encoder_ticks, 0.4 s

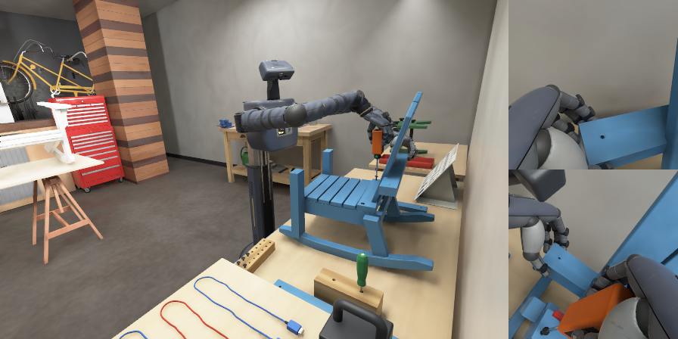R joints 96 3 -83 78 62 -79 61, 585 115 408, 0 1 -100, 96 27 0, 36, tips 17 20 124, 21 71 125, 4 70 125, -13 70 122, -28 67 109. L joints 97 55 -109 96 66 -28 87, 652 205 330, 18 -62 -76, -96 -27 0, 43, tips 15 -17 124, 21 -75 125, 5 -76 126, -12 -67 121, -28 -71 109. Torso joints 721. Base. Camera 1070 -1007 664, -74 60 -30, 65 76 -7
3137,2082,1102,2941,2757,1149,2745,36,17,20,124,21,71,125,4,70,125,-13,70,122,-28,67,109,3152,2679,808,3142,2804,1734,3041,43,15,-17,124,21,-75,125,5,-76,126,-12,-67,121,-28,-71,109,721,0,0,2048

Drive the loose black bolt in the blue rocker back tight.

3127,2080,1092,2935,2752,1154,2745,21,18,53,114,20,52,120,5,60,122,-12,66,121,-27,67,109,3152,2677,808,3136,2811,1736,3036,29,19,-62,107,21,-49,117,5,-59,120,-11,-66,121,-28,-71,109,720,0,0,2048
